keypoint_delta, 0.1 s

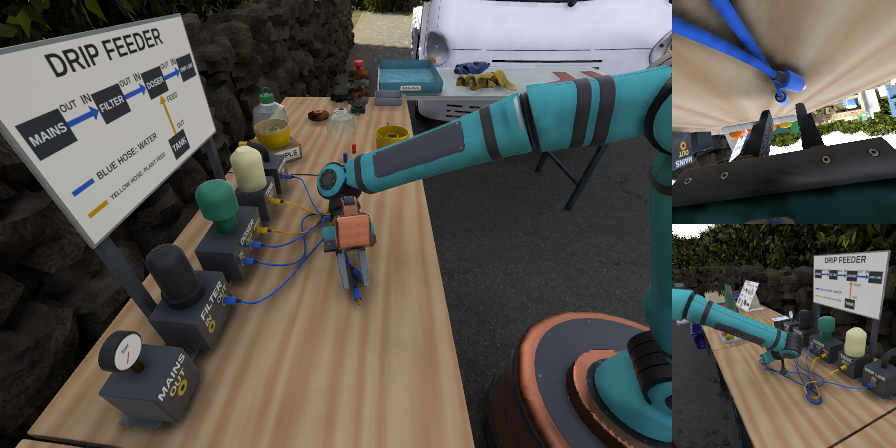R 22 494 402, 12 57 -81, 99 0 15, 30. Camera 1308, -2 64 77, 100 4 0

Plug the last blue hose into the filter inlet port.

R499517495502499500502499500
